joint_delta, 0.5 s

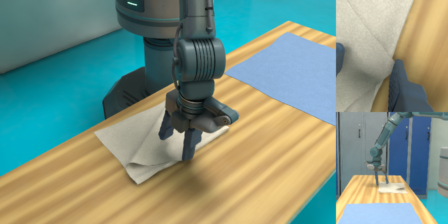R joints -54 75 72 -5 37 60, 404 501 25, 0 -8 -100, 3 100 -8, 61. Torso joints 31. Camera 819 874 585, -54 -56 -62, -72 69 0

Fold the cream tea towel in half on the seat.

R500513493499493501500
